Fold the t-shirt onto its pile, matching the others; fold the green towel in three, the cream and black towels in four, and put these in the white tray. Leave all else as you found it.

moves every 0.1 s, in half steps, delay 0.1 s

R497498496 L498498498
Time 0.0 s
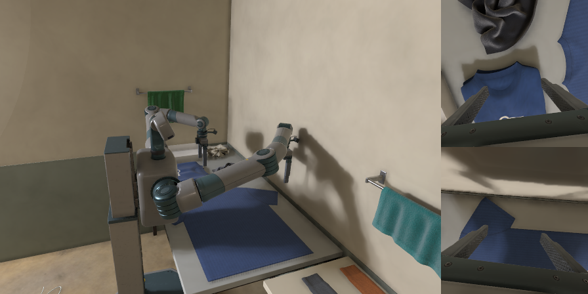C521 R586682605500600500527500404128e550626529 L476699691500600500527500404128e393624711

L492486502
L485470507
L476452513
L468440514
L465432517
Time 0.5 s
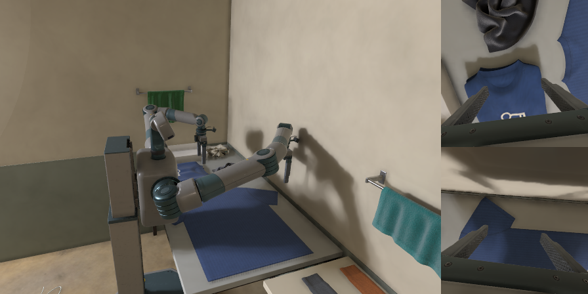C521 R586682605500600500527500404128e550626529 L474694693500600500527500404128e391622709

L461424520
R500498498 L458416524
L452408527
L448400528
L444392529
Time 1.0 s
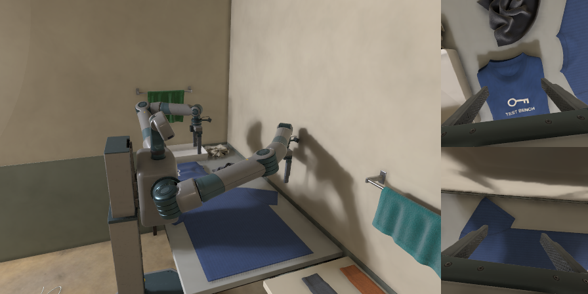C521 R586682605500600500527500404128e550626529 L466678698500600499527499404128e381616704

L441384532
L437378534e461456457
L436374537e464434442
L434372537e467412425
L435374535e475410421
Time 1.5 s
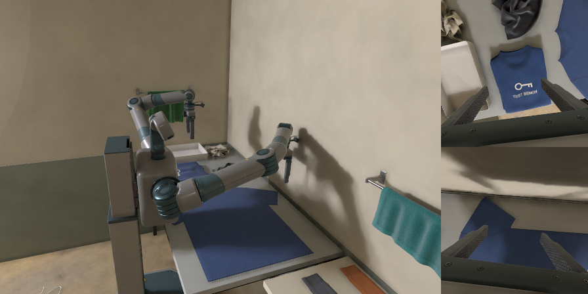C521 R586682606500600500527500404128e550626529 L453652706500600499527499404128e370604691

L437376534e486428436
L441382534
L445388531
L448398528
L452406525
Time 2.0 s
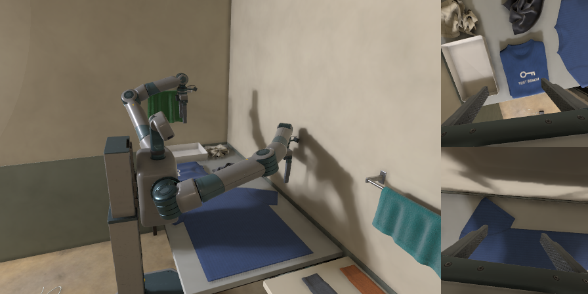C521 R586682605500600500527500404128e550626529 L441629713500600499527499404128e368593681

L457416522
L461424520
L465430517e514468479
L467436517e516458468
L474450511e514460469
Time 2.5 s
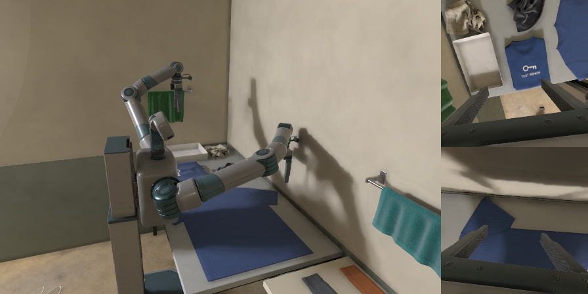C521 R586682605500600500527500404128e550626529 L434616718500600499526499404128e370589679

L483468505502500500500
hold
hold
hold
hold
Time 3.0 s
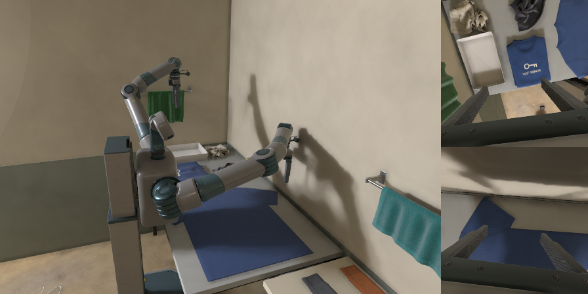C521 R586682605500600500527500404128e550626529 L432611719500600500526500404128e371584675

hold
hold
hold
L497496494
hold
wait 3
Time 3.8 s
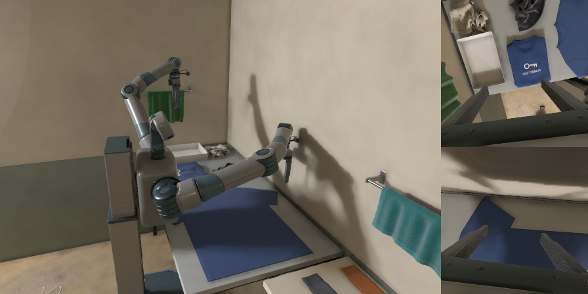C521 R586682605500600500527500404128e550626529 L431610719500600500527500404128e371584674

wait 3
Re500500502 Le500494502
R498500498
Re504494501 Le495488505
Re504492499 L497500496e493488507
Re504488499 Le492486510
Re506488499 Le490486510
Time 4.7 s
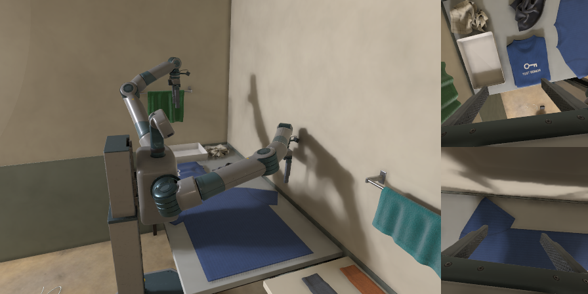C521 R586682605500600500527500404128e550625529 L432610719500600500526500404128e370582674

Re506486499 Le490484510
Re506486499 Le490482512
R499500496e506484499 Le488482512
Re506482499 Le486480513
Re506480499 Le486478513
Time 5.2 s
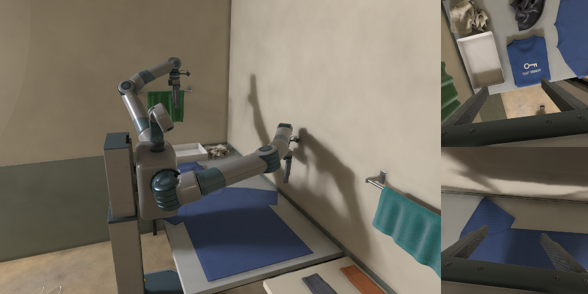C521 R586682606500600500527500404128e552622528 L431611719500600500527500404128e367579676

Re506480499 Le486476513
Re506480499 Le487476515
Re506478499 Le487474515
Re506478501 L500500498e487474515
Re506478501 Le487472515
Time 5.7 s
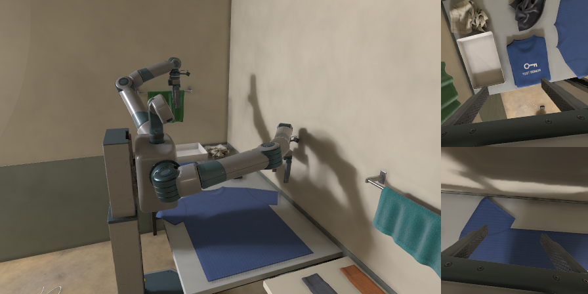C521 R586682605500600500527500404128e553617527 L431611719500600500527500404128e363574678

Re504478501 Le487472515
Re504476501 Le489472514
Re505478503 Le489472514
Re503476504 Le488470512
Re503476504 Le490470512
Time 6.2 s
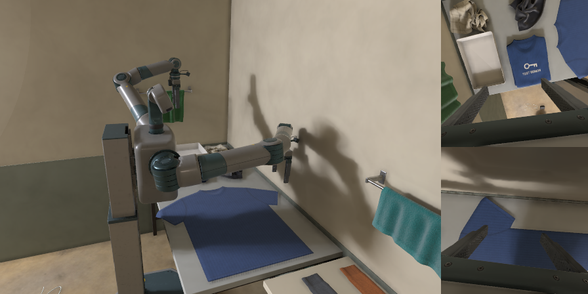C521 R586682605500600500527500404128e555611526 L432611719500600500526500404128e359568680

Re503478504 Le490470512
Re501478504 Le492470512
Re501478506 Le492470512
Re501478506 Le492470512
Re499478506 L497496496e494468511
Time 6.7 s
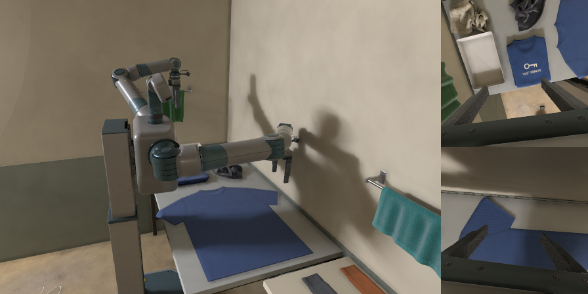C521 R586682605500600500527500404128e555607526 L432611719500600500527500404128e357563681

Re499478506 Le494468511
Re499478506 Le494466511
Re498476509 Le496464511
Re498478509 Le496464511
Re498478509 Le498462511
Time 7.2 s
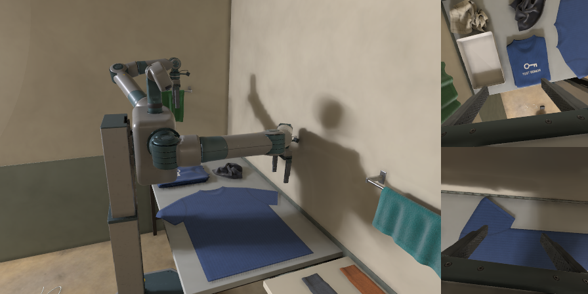C521 R586682605500600500527500404128e555603527 L431611719500600500527500404128e355556683

Re496478509 Le498462511
Re496478509 Le498462511
Re496480509 Le500464508
Re496484509 Le500468508
Re496486509 Le502472508
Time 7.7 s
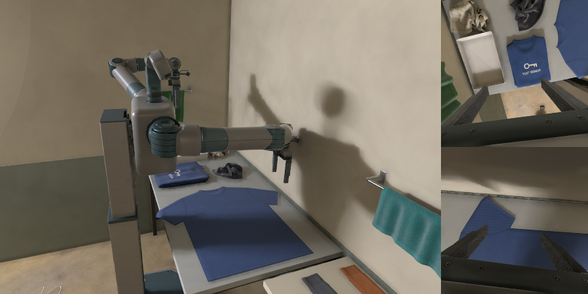C521 R586682605500600500527500404128e554597528 L431611719500600500527500404128e353547684

R500494498e496486509 Le502474508
Re496488509 L499496496e503478507
Re496490509 Le503480507
Re496492509 Le503484507
Re495492507 Le503486507
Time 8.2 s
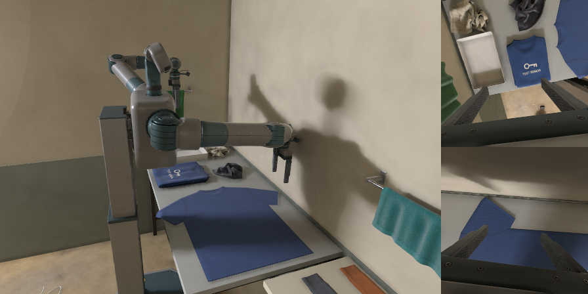C521 R586682605500600500527500404128e554595529 L432611719500600500527500404128e353543685

L497496496
Re497496507 Le503492507
hold
hold
hold
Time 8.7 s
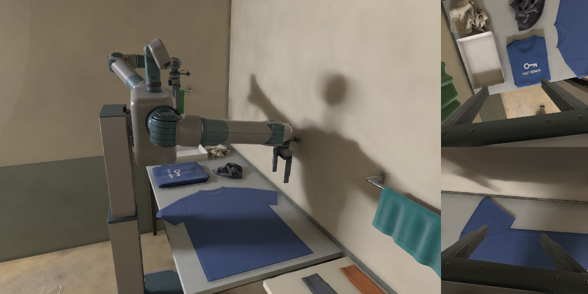C521 R587682605500600500527500404128e554593529 L431611719500600500527500404128e352541685

hold
R499496484 L507514495
R501498471500498500495 L515534493500498500495
R505498460 L522552490
R506500456500498500497 L526558487500498500494
R505500454500498500500 L530562486502498500500
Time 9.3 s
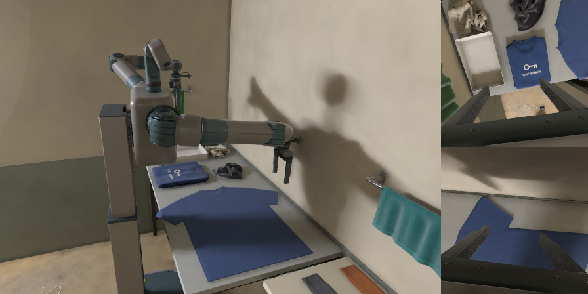C521 R587682602500600500527500404123e555593526 L433615718500600500527500404123e354542687

R505500452500498500496 L530564486502498500497
R505500450500496500500 L532566484500496500500
R504500448500496500497 L535566483500496500496
R504502448 L539568480
R508502446500498500496 L541570480500498500496
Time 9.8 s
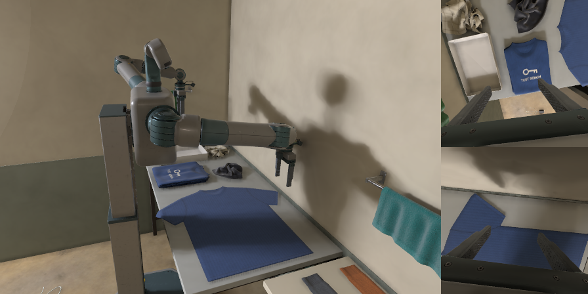C521 R588682593500600500529500404114e557592517 L440629716500600500529500404114e359545693

R508502444 L545572477500496500500
R507502442502496500496 L548574476500496500496
R507504440 L552574474502496500500
R506504438500496500495 L558574473502496498495e560558550
R508504435500496500500 L561574468
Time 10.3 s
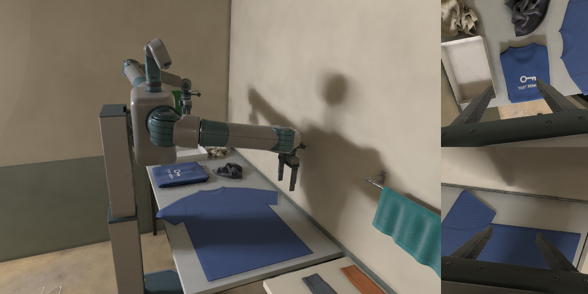C521 R590683583500600500531500405106e558592506 L450644712499600500531500405106e369551701

R510504435500496500496 L567572467500496498497
R510504435 L572568464
R512506433500498500497 L578564461502498498496
R511508431 L585562455
R511508431500500500496 L592560448503500495496
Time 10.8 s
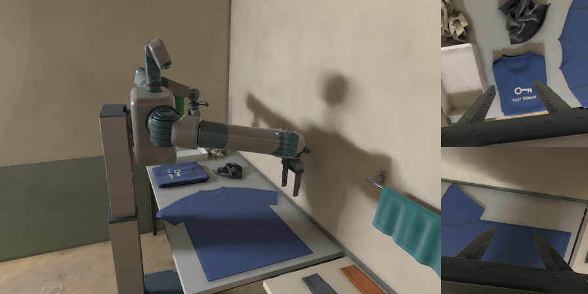C521 R592685570500600500533500406094e559592495 L463658706500600500534500406094e382565711

R511508431 L599558442
R511510429500500500496 L606554439501500496496
R513510428 L612552434501500496500
R513512428500500500496 L615552431501500496496
R513512430 L620550426503500493500
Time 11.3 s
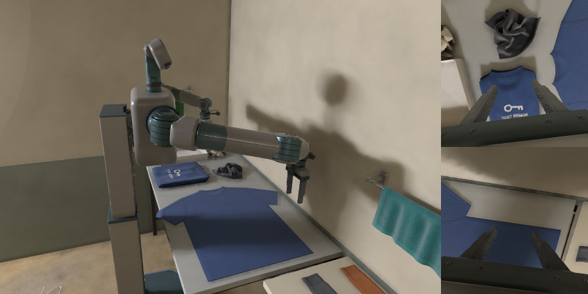C521 R595687555500600500533500406082e558593481 L486672694502600501534500406082e407591718

R512512433500500500496 L622548424503500493496
R512512433 L623546421e638606478
R512514435500500500496 L623544421501500496496
R510516437 L624542423503500495500
R511516439500500500496 L622542424503500495496
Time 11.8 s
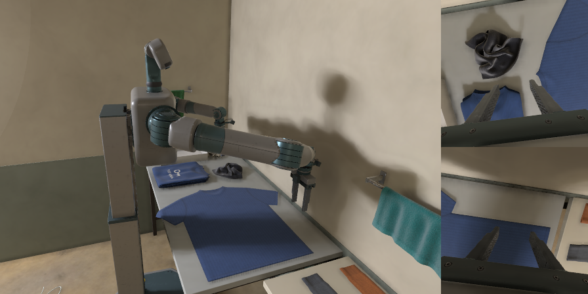C521 R598690543500600500533500406074e556594474 L508681681505600502534500406074e428608715

R509516443e493504473 L618542426503500493500
R508516446500500500496 L615540429501500494496
R507518450 L609540432501500494500
R507518452500500500497 L606540437503500493497
R505520454 L602538438
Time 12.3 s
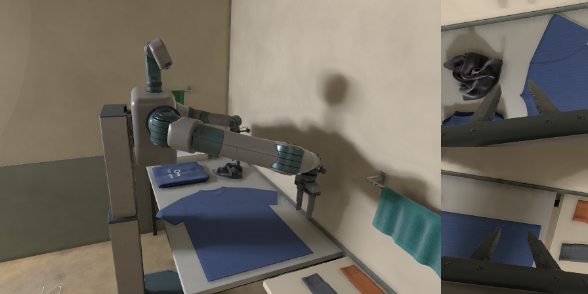C521 R601694531500600501533500406063e554595465 L534690665508600503534500406063e456625703

R506520456500500500496 L599536440503500495497
R505522460 L595534443503500493500
R505522464 L589532446501500494497e582522438
R504522467 L586530449501500494500
R502522469500500500495 L581528454501500496497
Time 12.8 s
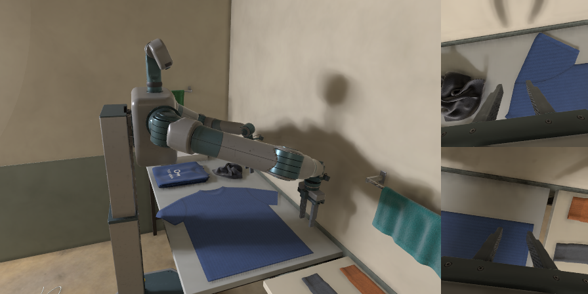C521 R602698524500600501534501406059e553597462 L552698655510599504534501406057e470631693

R502522469 L577526455501500496500
R503522473 L573524456501500496500
R501520475 L569522458503502495500
R500520478500500500495 L566520461501502496496
R500520480 L562518464501500496500
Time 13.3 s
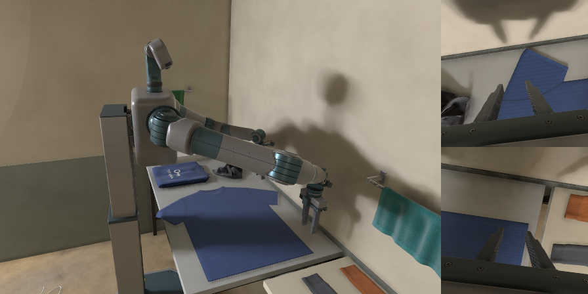C521 R603703518500600501534501406049e551600459 L570704645513599505534501406050e486634679

R500518480 L561518466501500496500
R501518482 L557516467501500496500
R501516484500500498497 L555516467501500496496
R501516484 L553516467501500496500
R499516486 L549516470
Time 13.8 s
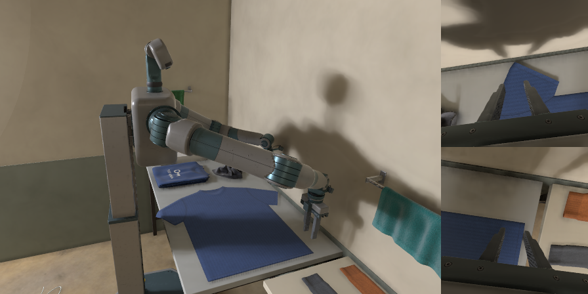C521 R604707514500600501534501406046e550601458 L581707639514599506534500406046e493634670

R498512488 L535510479
hold
hold
R498496500
hold
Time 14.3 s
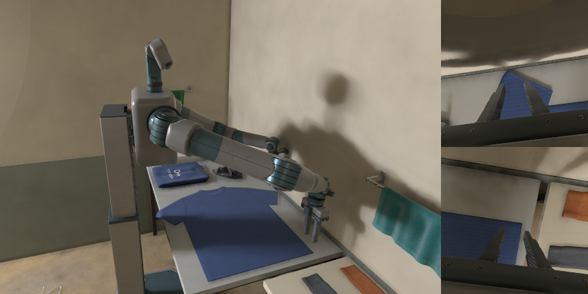C521 R604710512500600501534501406046e550603457 L588710635515599506534501406046e498634663

hold
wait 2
R496496503 L496498503
R494494503 L497498505
hold
hold
